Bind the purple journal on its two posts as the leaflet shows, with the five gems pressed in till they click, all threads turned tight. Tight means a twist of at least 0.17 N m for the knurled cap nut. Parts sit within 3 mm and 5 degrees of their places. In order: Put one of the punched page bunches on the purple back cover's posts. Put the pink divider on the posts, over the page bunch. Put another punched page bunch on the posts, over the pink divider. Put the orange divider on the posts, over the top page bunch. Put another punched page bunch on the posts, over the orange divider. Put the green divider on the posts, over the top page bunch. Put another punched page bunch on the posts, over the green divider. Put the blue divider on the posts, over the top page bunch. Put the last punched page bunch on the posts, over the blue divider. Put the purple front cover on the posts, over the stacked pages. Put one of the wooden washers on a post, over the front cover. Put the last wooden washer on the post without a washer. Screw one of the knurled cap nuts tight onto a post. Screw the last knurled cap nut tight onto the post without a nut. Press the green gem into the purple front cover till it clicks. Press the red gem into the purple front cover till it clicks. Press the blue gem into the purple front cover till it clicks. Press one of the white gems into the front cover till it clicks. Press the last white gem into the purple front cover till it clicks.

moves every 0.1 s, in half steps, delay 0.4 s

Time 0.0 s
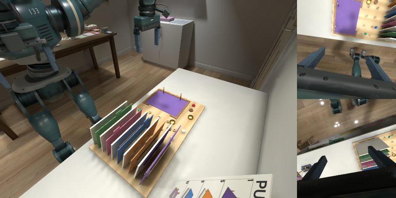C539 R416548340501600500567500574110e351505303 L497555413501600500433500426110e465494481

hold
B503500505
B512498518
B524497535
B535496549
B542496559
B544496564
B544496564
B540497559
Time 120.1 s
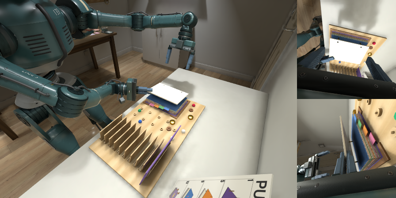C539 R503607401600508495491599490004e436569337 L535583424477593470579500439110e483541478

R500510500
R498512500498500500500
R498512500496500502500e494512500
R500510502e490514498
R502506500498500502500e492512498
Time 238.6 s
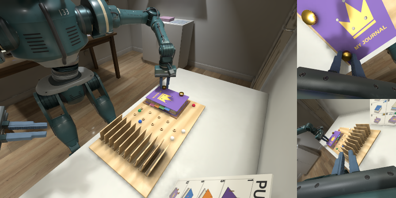C539 R431571310582542538521540411012e313535302 L519615419499600499401500511024e503536489

L500500498496608500500
L500500498498608498500
L500500500498606498500
L500500500496584500500
L500500500498540500500
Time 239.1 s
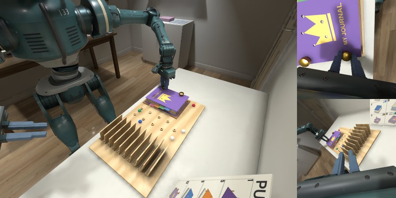C539 R431571310582542538521540411012e313535302 L519615419499600499458501591024e503537489

hold
hold
L500500500498538500500
L500500500498574500500
L500500500498584500500
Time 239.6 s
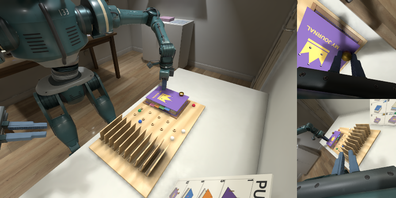C539 R431571310582542538521540411012e313535302 L519615419499600499524501597024e503537489

L500500500498580500500
L500500500498550500500
L500500500498518500500
hold
hold
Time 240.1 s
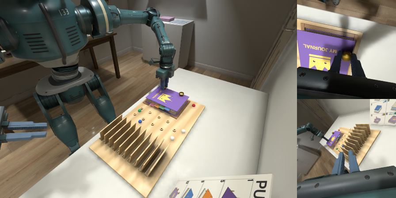C539 R431571310582542538521540411012e313535302 L519615419499600499569501573024e503537489

L500500500500500500510
L500500500500500500506
hold
hold
L500500500500476500500
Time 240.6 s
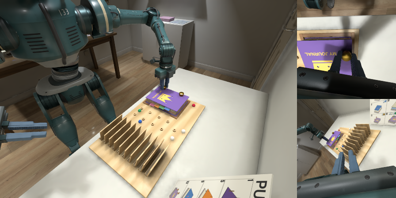C539 R431571310582542538521540411012e313535302 L519615419500600499579501562026e503537489

L500500500500436500500
L500500500500408502500
L500500500500398502500
L500500502502398500500
L500500502502398500500
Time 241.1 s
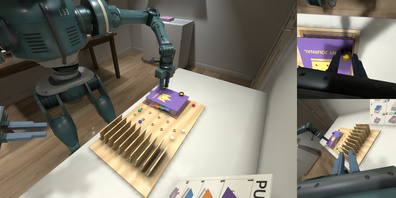C539 R431571310582542538521540411012e313535302 L519615419500600499569501572030e503537489

L500500500502398502500
L500500500502398502500
L498500500502398500500
L498500500502398500500
L500500500500398502500
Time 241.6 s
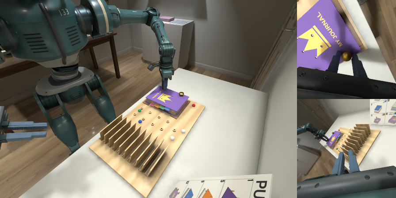C539 R431571310582542538521540411012e313535302 L519615419500600498480502598030e502536489

L500502500500396502500
L500500500502396500500
L500500500502398500500
L500500498500398502500
L500500498500398502500
